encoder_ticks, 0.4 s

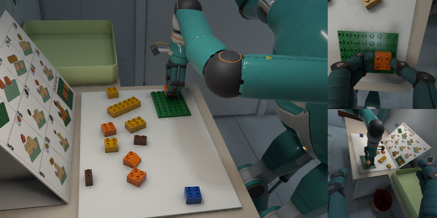R joints -5 60 87 121 -43 88 -145, 291 -392 302, 56 73 -38, 81 -40 42, 126, tips 0 -75 146, 12 74 147, -12 74 147. L joints 118 10 -70 84 -102 97 4, 413 -172 49, 13 1 -99, -6 -100 -2, 26, tips 0 22 145, 12 -21 146, -12 -20 146. Torso joints 356. Base. Camera 695 657 586, -25 -78 -58, -96 26 6
1995,2733,3039,3420,1557,3053,403,126,0,-75,146,12,74,147,-12,74,147,3390,2163,1253,3005,887,3148,2095,26,0,22,145,12,-21,146,-12,-20,146,356,0,0,2048

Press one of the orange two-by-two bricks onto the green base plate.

1995,2733,3039,3420,1557,3053,403,126,0,-75,146,12,74,147,-12,74,147,3387,2166,1252,3004,885,3145,2085,11,0,1,136,12,-5,141,-12,-1,140,356,0,0,2048
